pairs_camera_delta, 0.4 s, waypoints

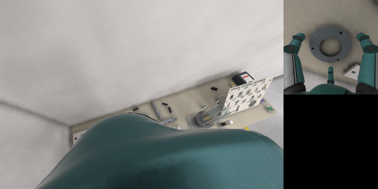R -181 290 874, 0 47 88, -94 29 -15, 148, tips 0 -83 153, 72 42 152, -73 42 153. Base. Head -20 62. Camera 1700, 0 -47 -88

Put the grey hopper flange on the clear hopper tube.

position x=+0 y=+9 z=+16 rotation rx=+0.1 ry=-0.1 rz=+0.0 thumb thumb_x=+0 thumb_y=+0 thumb_z=+0 index index_x=+0 index_y=+0 index_z=+0 middle middle_x=+0 middle_y=+0 middle_z=+0 | base forward=+0 left=+0 turn_left=+0.0
